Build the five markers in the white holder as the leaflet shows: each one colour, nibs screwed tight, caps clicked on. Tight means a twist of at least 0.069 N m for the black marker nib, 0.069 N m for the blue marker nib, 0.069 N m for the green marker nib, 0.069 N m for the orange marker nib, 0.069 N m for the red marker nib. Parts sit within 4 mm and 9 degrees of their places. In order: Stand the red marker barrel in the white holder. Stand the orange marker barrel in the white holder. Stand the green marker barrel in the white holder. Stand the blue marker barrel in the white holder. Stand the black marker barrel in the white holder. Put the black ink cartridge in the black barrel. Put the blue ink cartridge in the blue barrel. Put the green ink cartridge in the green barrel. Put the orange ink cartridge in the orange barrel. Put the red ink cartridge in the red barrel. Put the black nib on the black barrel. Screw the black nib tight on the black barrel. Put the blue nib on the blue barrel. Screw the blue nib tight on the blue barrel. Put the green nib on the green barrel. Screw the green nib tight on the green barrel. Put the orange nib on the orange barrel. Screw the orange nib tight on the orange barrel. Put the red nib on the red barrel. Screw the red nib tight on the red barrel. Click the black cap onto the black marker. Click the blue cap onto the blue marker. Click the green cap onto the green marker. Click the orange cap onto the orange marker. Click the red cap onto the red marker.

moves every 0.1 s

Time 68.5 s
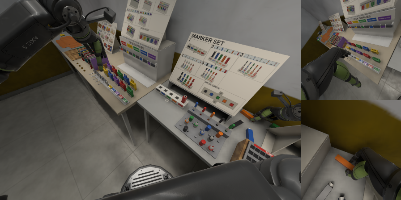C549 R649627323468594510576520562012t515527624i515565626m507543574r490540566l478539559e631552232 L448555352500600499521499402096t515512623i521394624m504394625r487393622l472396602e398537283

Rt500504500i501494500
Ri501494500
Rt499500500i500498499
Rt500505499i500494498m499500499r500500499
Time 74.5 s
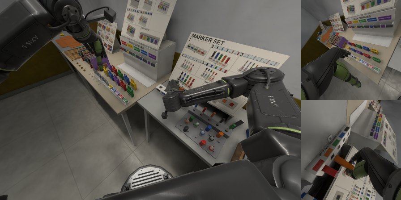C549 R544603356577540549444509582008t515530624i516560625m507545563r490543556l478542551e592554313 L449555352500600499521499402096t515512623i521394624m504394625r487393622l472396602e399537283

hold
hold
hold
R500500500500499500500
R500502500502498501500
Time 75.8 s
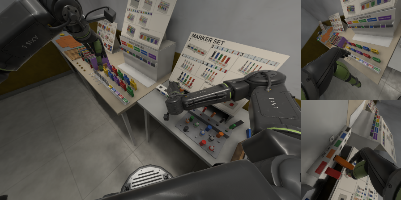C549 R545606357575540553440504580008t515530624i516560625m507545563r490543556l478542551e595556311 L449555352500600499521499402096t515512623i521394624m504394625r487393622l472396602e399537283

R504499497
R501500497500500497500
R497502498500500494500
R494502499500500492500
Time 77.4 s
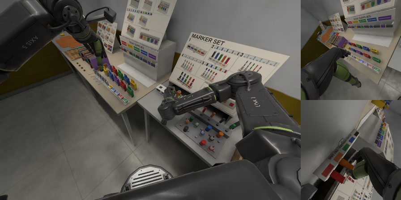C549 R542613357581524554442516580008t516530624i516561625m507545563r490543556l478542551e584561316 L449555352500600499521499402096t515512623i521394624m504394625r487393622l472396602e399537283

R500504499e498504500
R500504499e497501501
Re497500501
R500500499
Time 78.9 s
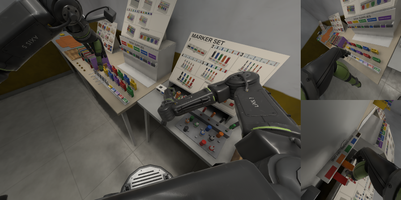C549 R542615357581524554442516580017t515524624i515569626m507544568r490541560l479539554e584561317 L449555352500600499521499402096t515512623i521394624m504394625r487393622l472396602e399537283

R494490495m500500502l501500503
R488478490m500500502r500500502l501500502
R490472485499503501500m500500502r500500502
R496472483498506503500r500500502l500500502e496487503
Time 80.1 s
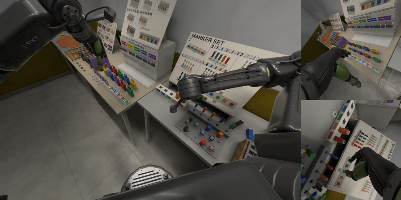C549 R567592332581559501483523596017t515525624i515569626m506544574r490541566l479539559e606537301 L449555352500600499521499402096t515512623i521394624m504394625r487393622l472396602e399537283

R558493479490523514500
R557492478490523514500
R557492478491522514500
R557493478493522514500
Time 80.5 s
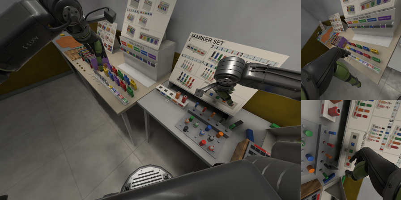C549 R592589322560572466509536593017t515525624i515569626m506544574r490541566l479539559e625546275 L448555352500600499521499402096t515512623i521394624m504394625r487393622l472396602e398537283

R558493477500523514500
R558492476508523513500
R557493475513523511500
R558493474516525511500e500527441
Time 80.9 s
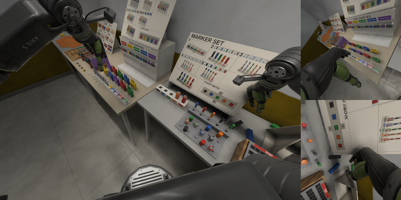C549 R617587312529586457533533588017t515525624i515569626m506544574r490541566l479539559e631561249 L448555352500600499521499402096t515512623i521394624m504394625r487393622l472396602e398537283

R558493473517525511500e496513440
R558492473517525511500e493502442
R558492473517525510500e491498451
R558493473517525510500
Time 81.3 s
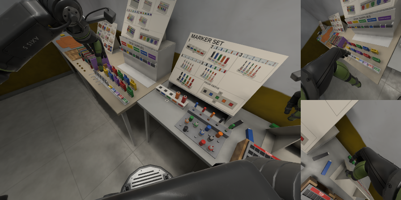C549 R642584301499597476561520576017t515525624i515569626m506544574r490541566l479539559e628564224 L448555352500600499521499402096t515512623i521394624m504394625r487393622l472396602e398538283

R558496473517525510500
R557504477517524511500
R553517483516522510500e492520492
R548530491514520508500e493522498
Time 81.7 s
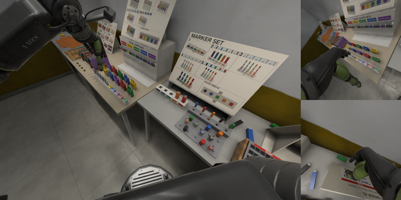C549 R667587292478597506583515554017t515525624i515569626m506544574r490541566l479539559e624570216 L448555352500600499521499402096t515512623i521394624m504394625r487393622l472396602e398537283

R537543501510515506500e495519502
R525549509506510504500e497518506
R514543512503505501500e498515508
R506532512
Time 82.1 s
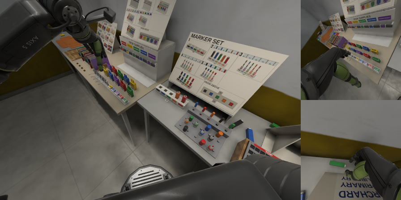C549 R680606294473594520590517541017t515525624i515569626m506544574r490541566l479539559e623578218 L448555352500600499521499402096t515512623i521394624m504394625r487393622l472396602e398537283

R500516507
R498504503500500499500
hold
hold
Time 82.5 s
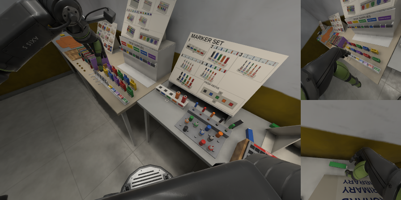C549 R680611296474594521590516541017t515525624i515569626m506544574r490541566l479539559e623579219 L448555352500600499521499402096t515512623i521394624m504394625r487393622l472396602e398538283

hold
hold
R499498501
R498498501
hold
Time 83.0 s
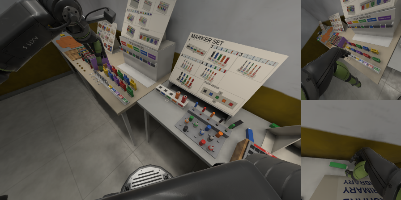C549 R680610297474594521590516541017t515525624i515569626m506544574r490541566l479539559e623579219 L448555352500600499521499402096t515512623i521394624m504394625r487393622l472396602e398538283

hold
hold
Re502493497
Re504481493
Re505473491
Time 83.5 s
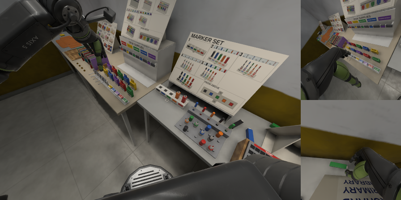C549 R680610297474594520590516541017t515525624i515569626m506544574r490541566l479539559e623575217 L448555352500600499521499402096t515512623i521394624m504394625r487393622l472396602e398537283

R499498500e504473492
Re504474495
R500498500e503473496
Re503473498
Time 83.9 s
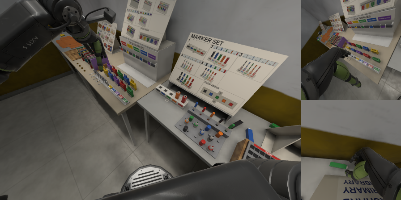C549 R680611297474594520590516541017t515525624i515569626m506544574r490541566l479539559e625563215 L448555352500600499521499402096t515512623i521394624m504394625r487393622l472396602e398538283

Re503472500
R499498499e502472500
Re501473503
Re502474506
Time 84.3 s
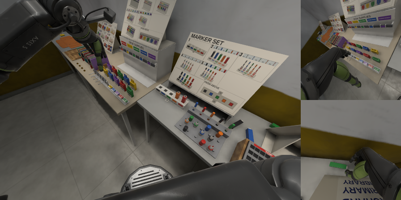C549 R680610297474594520590516541017t515525624i515569626m506544574r490541566l479539559e626550215 L448555352500600499521499402096t515512623i521394624m504394625r487393622l472396602e398537283

Re500475505
Re500477507
R499498500e500476509
Re500477511
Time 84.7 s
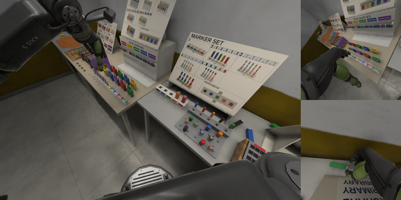C549 R680610297474594521590516541017t515525624i515569626m506544574r490541566l479539559e626539218 L448555352500600499521499402096t515512623i521394624m504394625r487393622l472396602e398537283

R499498500e500482510
Re500491506
hold
hold
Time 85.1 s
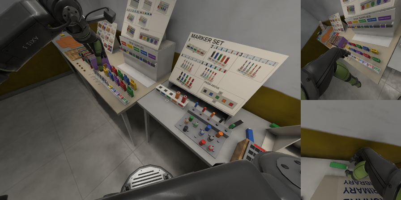C549 R680610297474594521590516541017t515525624i515569626m506544574r490541566l479539559e626534220 L448555352500600499521499402096t515512623i521394624m504394625r487393622l472396602e398537283

R499516503
R499533505
R499535506
R498527504t500504500i500494500
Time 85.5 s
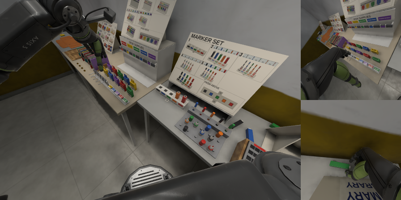C549 R680620298474594521590516541017t515525624i515569626m506544574r490541566l479539559e628539225 L448555352500600499521499402096t515512623i521394624m504394625r487393622l472396602e398538283

R497516502
R497507500t500504500i500494500
R498502499t500504500i501494500
Ri501494500
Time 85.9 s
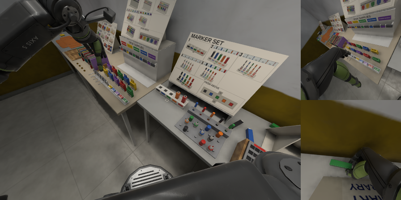C549 R679627299474594521590516541010t515529624i515563626m506544574r490541566l479539559e629540226 L448555352500600499521499402096t515512623i521394624m504394625r487393622l472396602e398538283

Rt500501500i500497499
R499499500t500506498i500493497m500500499r500500499l500500499
Rt501512497i502489496m500500497r500500497l501500497
Rt501513496i502488496
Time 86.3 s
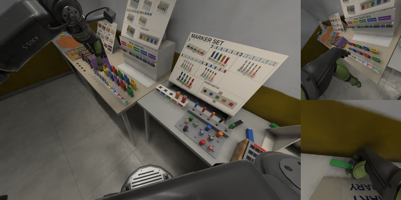C549 R679627299474594521590516541008t515529624i516560625m506544573r490541564l479539558e629540226 L448555352500600499521499402096t515512623i521394624m504394625r487393622l472396602e398537283

Rt501514496m500500497r500500497l501501497
Rm500500497r500500497l501501498
Rt501512497i502488496m500500497l500500498
Rm500500497r500500497l500500498
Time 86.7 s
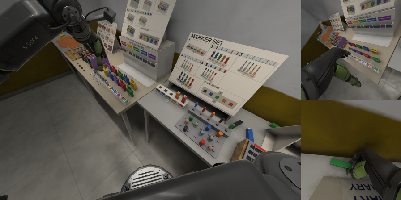C549 R679627299474594521590516541008t516530624i516561625m507544569r490541561l479540555e629540227 L448555352500600499521499402096t515512623i521394624m504394625r487393622l472396602e398537283

R499498499
Rm500500497r500501497l500501498
R499499499
hold
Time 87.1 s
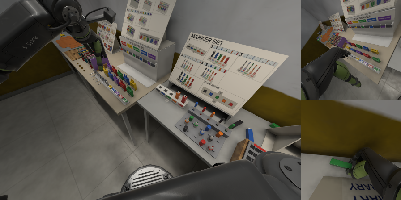C549 R679627299474594521590516541008t516530624i516561625m507544566r490541558l479540552e629540226 L448555352500600499521499402096t515512623i521394624m504394625r487393622l472396602e398537283

R497493500m500500497r499501498l500501499
R494484501501499500500
R488475503503496503500
R480467505505492506500
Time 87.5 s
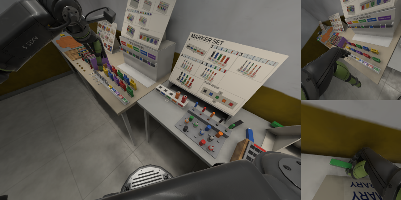C549 R677621300472593522588517544008t516530624i516561625m507544563r490542556l478541551e627538223 L448555352500600499521499402096t515512623i521394624m504394625r487393622l472396602e398537283

R471463508508486509500
R463463510511479513500
R457466512513475513500
R452470513515472512500
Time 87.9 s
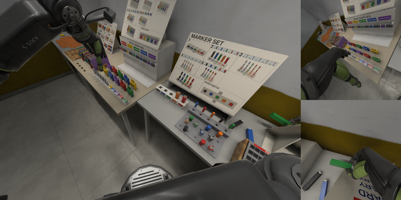C549 R661605305451584524569521569008t516530624i516561625m507544563r490542556l478541551e626546214 L448555352500600499521499402096t515512623i521394624m504394625r487393622l472396602e398538283

R450474513516471509500
R448475513517471504500
R445477513518472499500
R443479512519473494500
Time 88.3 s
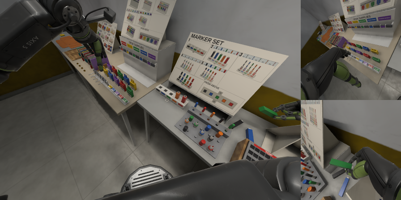C549 R638595310437575518532504595008t516530624i516561625m507544563r490542556l478541551e625557212 L448555352500600499521499402096t515512623i521394624m504394625r487393622l472396602e398537283

R442481512519475489500
R441482513519477485500
R442484515519480482500
R443485517518482480500
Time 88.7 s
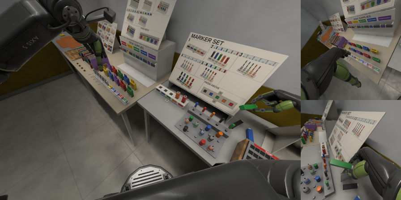C549 R613587316448583520495473596008t516530624i516561625m507544563r490542556l478541551e624564211 L448555352500600499521499402096t515512623i521394624m504394625r487393622l472396602e398537283

R444486521516485478500
R445488527514489477500
R449490531510493478500e514480532
R454491534507498479500
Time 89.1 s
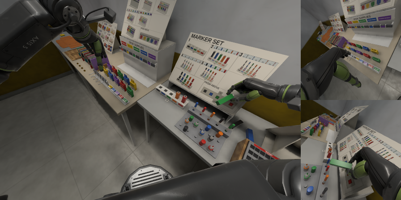C549 R590583328474592530466462586008t516530624i516561625m507544563r490542556l478541551e628558221 L448555352500600499521499402096t515512623i521394624m504394625r487393622l472396602e398537283

R458494535506502480500e512471551
R460497533505504482500
R463498532505505483500
R461500532507507480500
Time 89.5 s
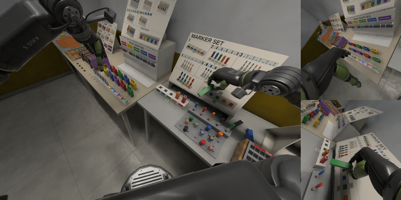C549 R573582343502593537458467585008t516530624i516561625m507544563r490542556l478541551e632551247 L448556352500600499521499402096t515512623i521394624m504394625r487393622l472396602e398538283

R456502533509509477500
R452506532512510475500
R449510529514509473500
R448517524516507472500
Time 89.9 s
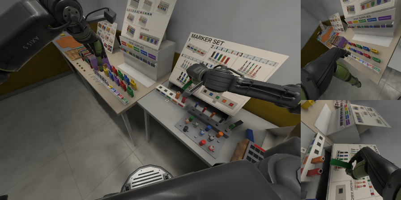C549 R554585358539578549456469584008t516530624i516561625m507544563r490542556l478541551e619555288 L448556352500600499521499402096t515512623i521394624m504394625r487393622l472396602e398537283

R449525519516505472500e432525571
R459530511514503477500e442523548
R473531505510502483500e459522527
R488526501506501490500e477516512
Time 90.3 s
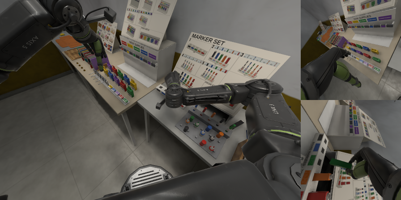C549 R538596364563550560449468580008t516530624i516561625m507544563r490542556l478541551e595565310 L449555352500600499521499402096t515512623i521394624m504394625r487393622l472396602e399537282

R496518499
R500509499
hold
hold
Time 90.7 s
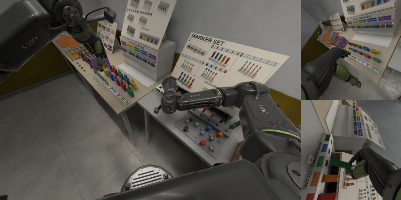C549 R536602364565546561448468579008t516530624i516561625m507544563r490542556l478541551e592568311 L449555352500600499521499402096t515512623i521394624m504394625r487393622l472396602e399537283

hold
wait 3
R501499499
hold
hold
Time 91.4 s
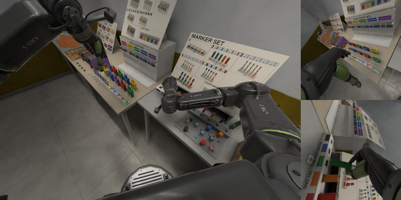C549 R537602364565546561448468580008t516530624i516561625m507544563r490542556l478541551e592568311 L449556352500600499521499402096t515512623i521394624m504394625r487393622l472396602e399537283

hold
R501500499499499500500
R502502500498498501500
R502502501497498502500
R502503501496498502500
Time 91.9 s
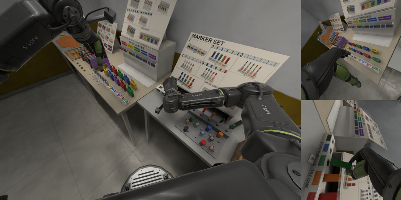C549 R537603365563549560447470579008t516530624i516561625m507544563r490542556l478541551e594567310 L449556352500600499521499402096t515512623i521394624m504394625r487393622l472396602e399537283

R501503500
R500502499
R501501500
R503500502
